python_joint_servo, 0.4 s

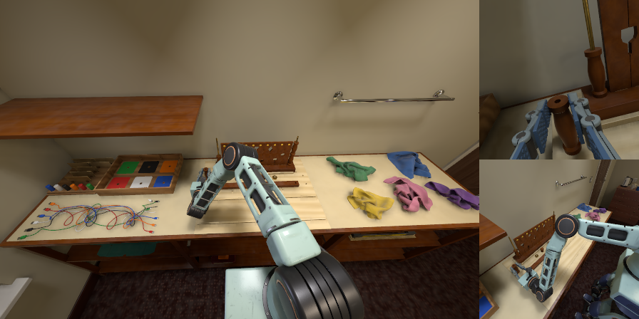R joints -15 85 33 94 22 -88 149, 628 305 98, 98 -1 -21, -1 -100 0, 28. Torso joints 455. Base. Camera 1 131 814, 71 -3 -70, -4 -100 0
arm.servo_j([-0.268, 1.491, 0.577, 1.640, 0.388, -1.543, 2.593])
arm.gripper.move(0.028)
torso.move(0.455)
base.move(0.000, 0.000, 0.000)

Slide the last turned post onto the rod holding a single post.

arm.servo_j([-0.251, 1.441, 0.596, 1.690, 0.404, -1.547, 2.579])
arm.gripper.move(0.020)
